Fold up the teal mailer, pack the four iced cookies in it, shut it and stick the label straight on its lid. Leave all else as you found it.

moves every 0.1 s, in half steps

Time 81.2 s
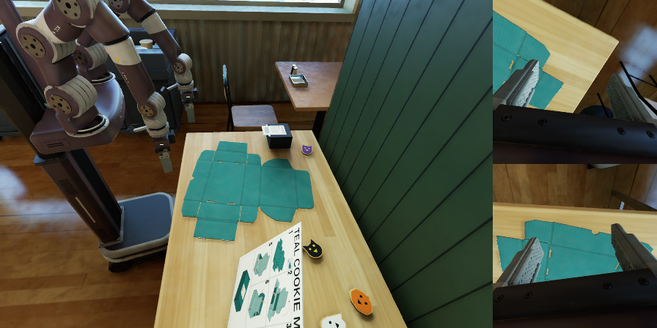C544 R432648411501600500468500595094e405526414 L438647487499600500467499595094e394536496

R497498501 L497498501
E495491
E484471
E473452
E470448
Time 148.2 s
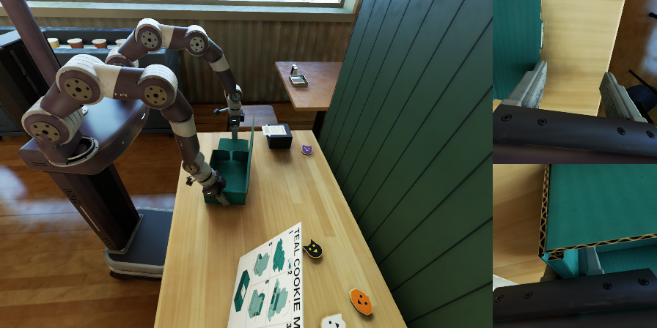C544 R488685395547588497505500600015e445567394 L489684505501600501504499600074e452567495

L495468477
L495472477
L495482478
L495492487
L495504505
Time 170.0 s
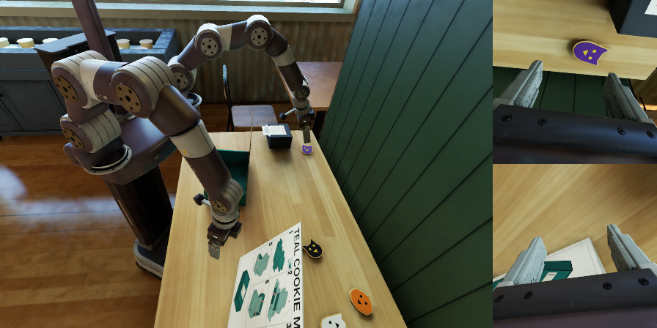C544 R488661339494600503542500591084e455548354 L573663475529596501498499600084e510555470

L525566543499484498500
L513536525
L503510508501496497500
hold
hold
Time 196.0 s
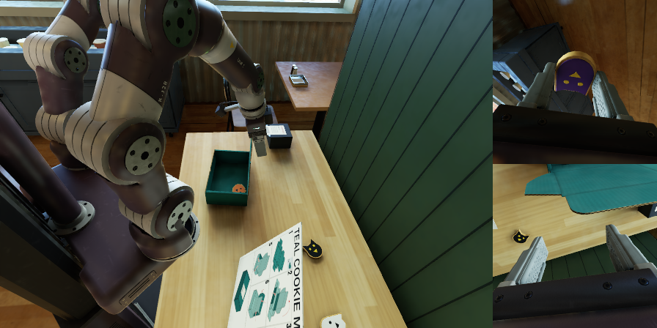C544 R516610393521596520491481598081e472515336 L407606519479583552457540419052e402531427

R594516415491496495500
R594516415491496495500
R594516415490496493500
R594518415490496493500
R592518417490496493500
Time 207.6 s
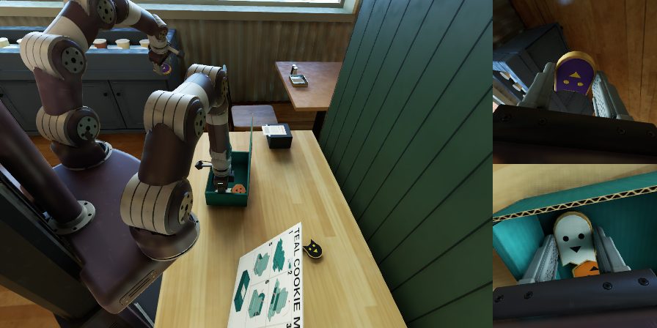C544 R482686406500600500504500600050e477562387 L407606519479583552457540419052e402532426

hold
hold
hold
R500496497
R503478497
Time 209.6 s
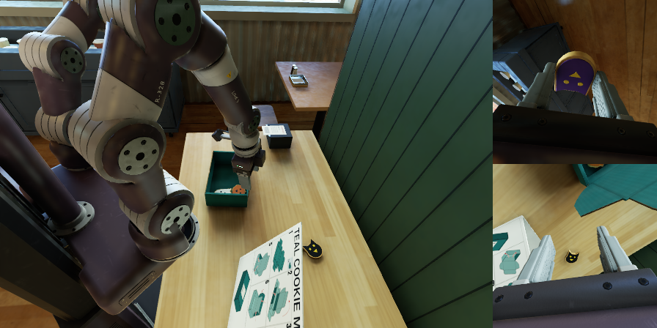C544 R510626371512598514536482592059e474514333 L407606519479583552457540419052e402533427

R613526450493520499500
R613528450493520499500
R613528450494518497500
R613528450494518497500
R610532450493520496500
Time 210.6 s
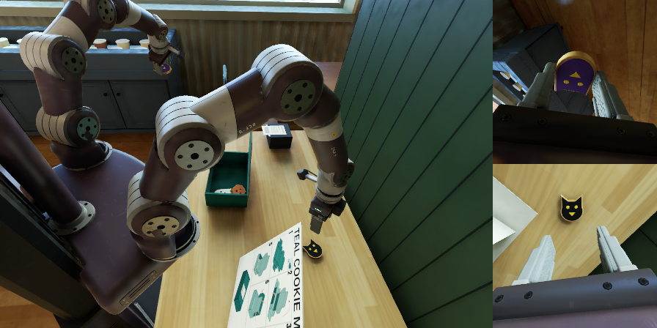C544 R562651350510599499566494574059e516538338 L408606519479583552457540419052e402532427

R505610494497516509500
R500596497497514509500
R499564499499510504500
hold
R496504499
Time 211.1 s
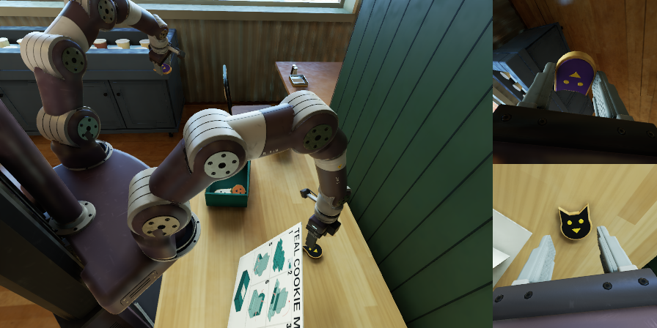C544 R563671349503600496574500567059e526555340 L408606519479583552457540419052e402532426

hold
R499500499500500500519
R501516499500502500500
R504540496500506500500
R505554494500508500500
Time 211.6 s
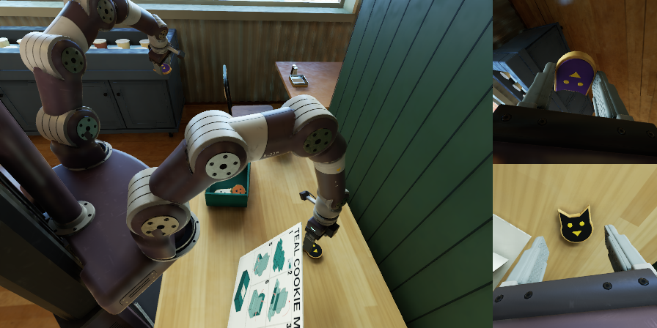C544 R563675349503600496576500566078e528558341 L407606519479583552457540419052e402532427

R504556493500510500500
R503548494
R500536497
R499520499
hold
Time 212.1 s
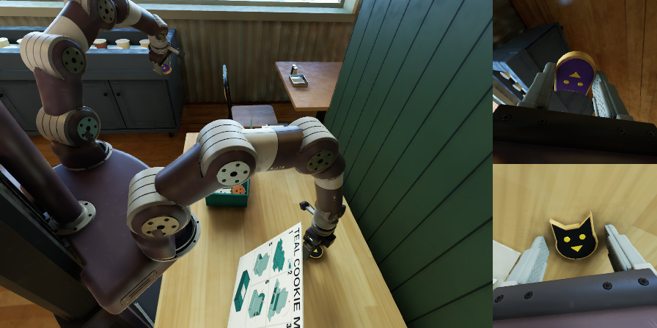C544 R564687348503600496578501562078e531568341 L408606519479583552457540419052e402532426

R499500499
hold
R499498499500500500497
R500498500500502500496
R500498500500500500497
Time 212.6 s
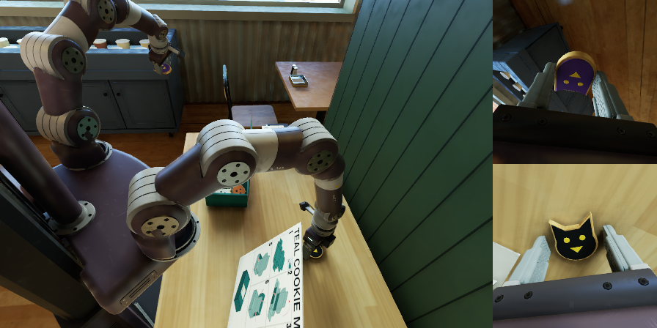C544 R564687348503600496579500562072e531569341 L407606519479583552457540419052e402532426

hold
R499498499500500500497
hold
R499498499500500500497
hold
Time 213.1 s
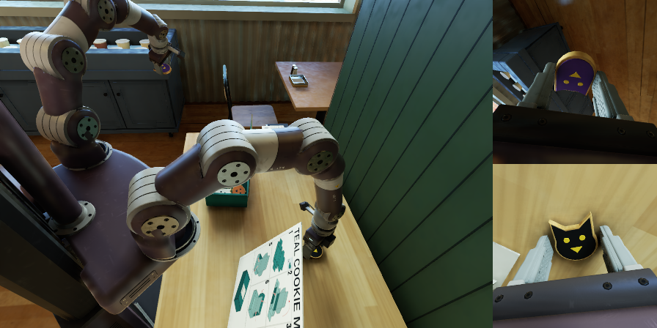C544 R564687348503600496578501562066e531569341 L407606519479583552457540419052e402532426

R499498499501500499497
hold
R499498499500500500497
hold
R497498500500500500497
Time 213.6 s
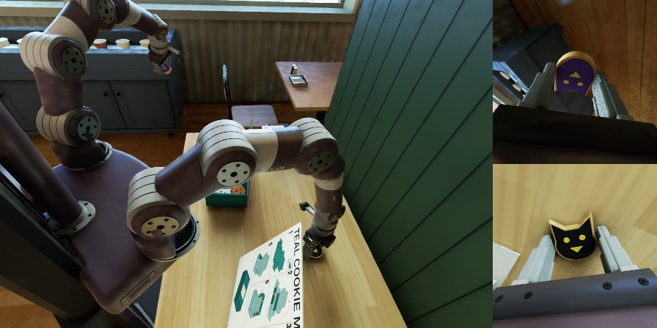C544 R564687348503600496579500562058e531569341 L407606519479583552457540419052e402532426

hold
R499498499500500500497
hold
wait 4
R499496499
R499474501
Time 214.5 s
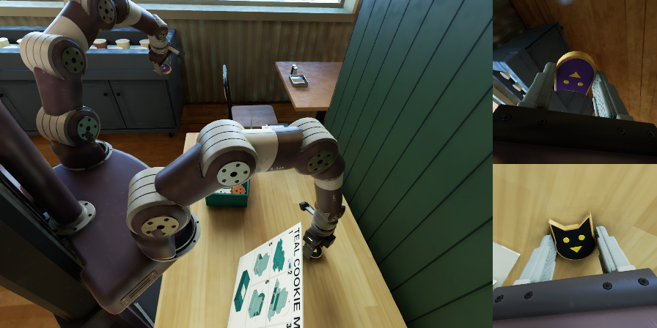C544 R564687348503600496579500562056e531568341 L407606519479583552457540419052e402532426

R497444503500498500500
R492420523500482494500
R484410549500462492500
R478408570500448489500
R475410581500442489500
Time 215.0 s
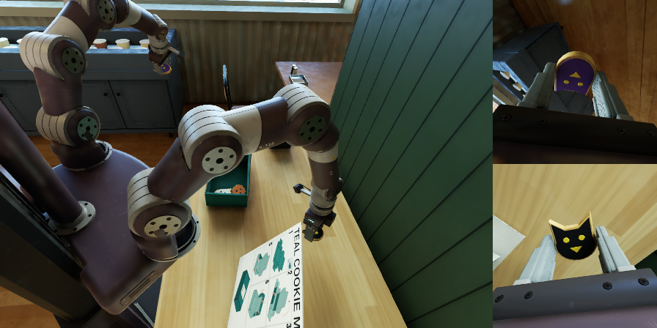C544 R561668357510599497562496579056e522551345 L407606518479583552457540419052e402532426

R474412586500438489500
R473412584500436489500
R471412586501436487500
R471412589501436487500
R471412589500436489500
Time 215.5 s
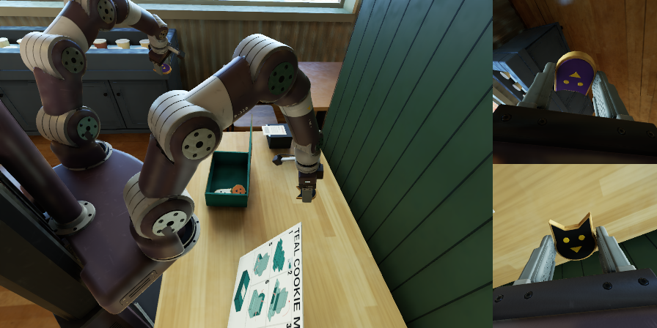C544 R554645380521597506508492599056e506535352 L407606519479583552457540419052e402532426

R473412587500436489500
R473412587503436489500
R471412589503436489500
R470410590501436487500
R470410590501436487500
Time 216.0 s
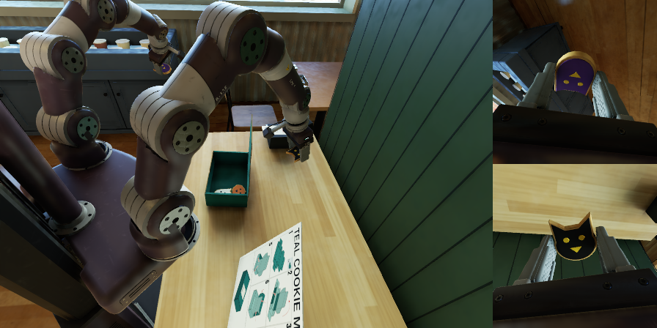C544 R547621404526595520451495587056e493525353 L407606519479583552457540419052e402532426

R473418581500440489500
R475430570501448490500
R483452547503466494500
R493478519501486499500
R499494501
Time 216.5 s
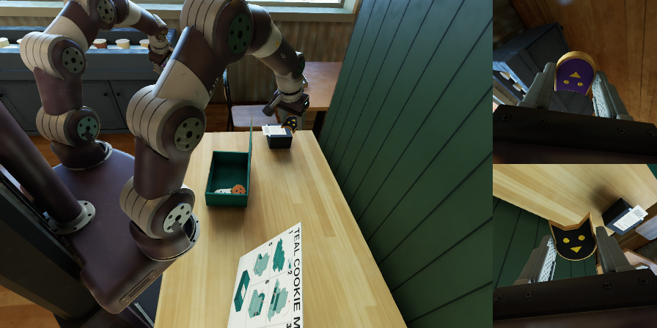C544 R542606419523593529422500563056e489522354 L407606519479583552457540419052e402532427

hold
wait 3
R501500496
hold
hold
hold
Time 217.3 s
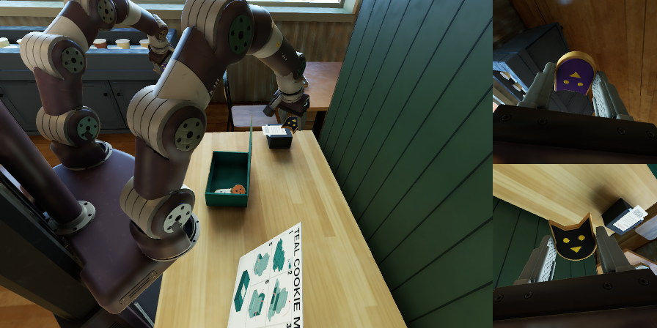C544 R542607419523593529423500563056e489522354 L407606519479583552457540419052e402532426

B500501499
B500505493
B499512484
B498521473
R494496500 B498529463
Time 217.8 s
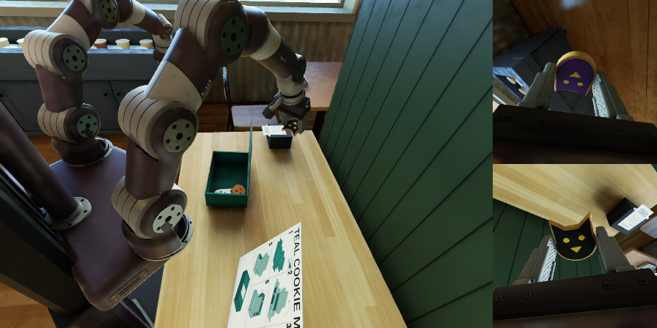C544 R542607414525593528426499568056e486522353 L413606522482583553453540421052e402532430

B498536454
B498542446
B499547438
B499552432
B499556427
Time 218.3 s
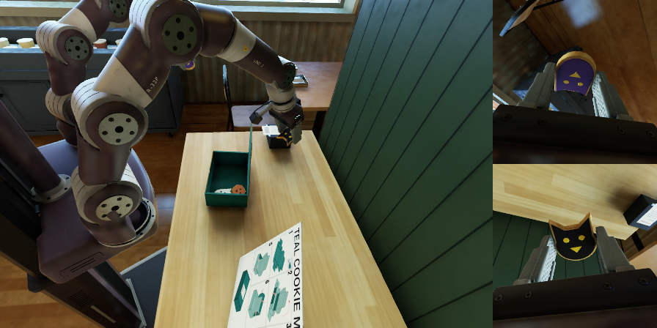C544 R537607401530593522443499582056e470523353 L435606534494583555436540434052e404532445

B499559423
B499561420
B499563418
B499562419
B499561421
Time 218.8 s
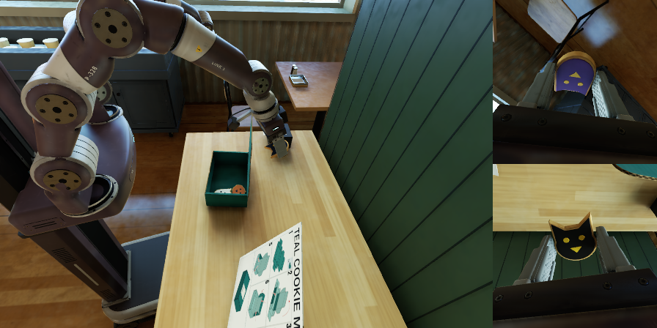C544 R525606385535593512470500595056e448523358 L468606542511583555420540455052e412533466

B499559423
B499556427
B498551433
B498546440
B498540447
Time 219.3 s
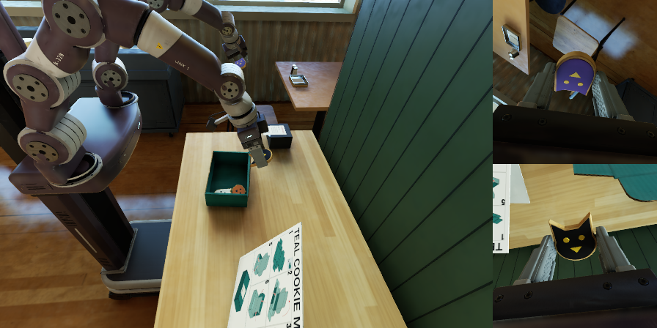C544 R514606375537593503493500600056e431523368 L494606542523583551412540475052e424532482

B499534455
B499526465
B499519476
B499511486
hold
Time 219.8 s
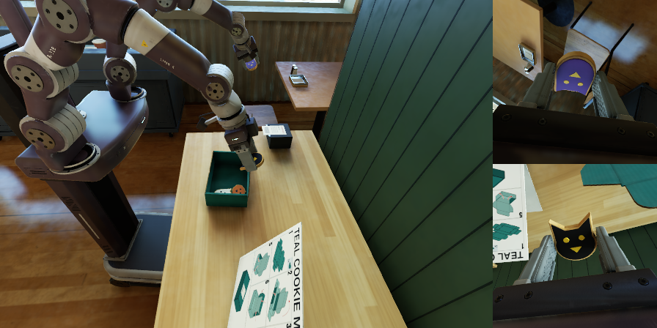C544 R507606371537593499505500600056e424522374 L508606539529583547409540486052e430532487

hold
hold
hold
hold
hold
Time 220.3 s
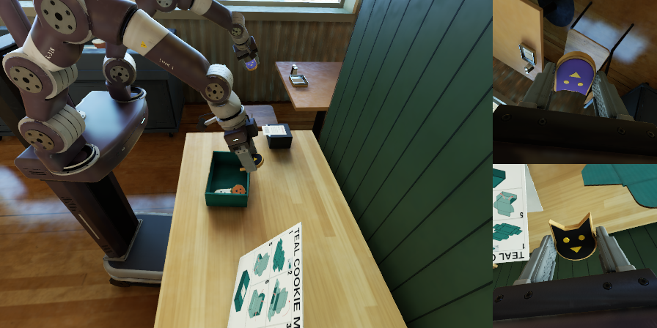C544 R507607371537593499505500600056e424522374 L508606538529583548409540486052e430532487

hold
hold
R478528522500500502500
R458558548501500506500
R446574562499498508500
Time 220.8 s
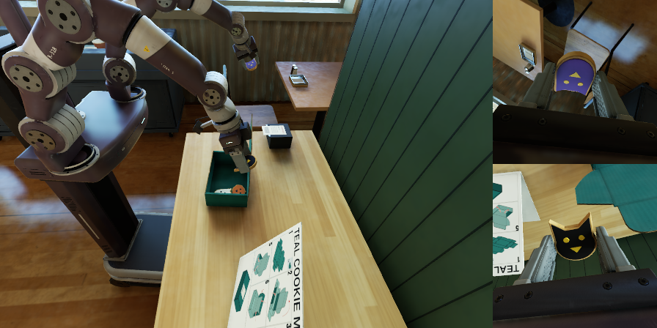C544 R503613376535594499505500600056e424523376 L507606538529583548409540486052e430532487

R443578567499498508500
R441580567502498510500
R443580569502500510500
R452582575502500510500
R466578581502498510500
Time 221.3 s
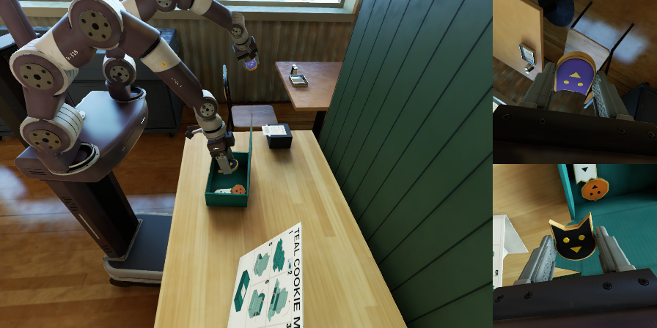C544 R489637397526597499504500600056e428529386 L507606538529583548409540486052e430532487

R483574588502498510500
R500568593502498510500
R515562597502498510500
R526558599501498508500
R531558596501500508500
